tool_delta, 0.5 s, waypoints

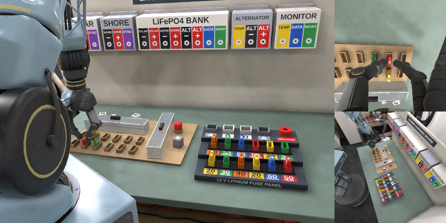R -324 469 890, -6 100 1, -95 -6 29, 15, tips 0 -20 176, 30 123 159, 0 18 178, -30 125 157. Camera 527, -3 41 91, 100 6 0

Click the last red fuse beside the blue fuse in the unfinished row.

R500499509500500500498t500502500i500502498m500498500r500500500
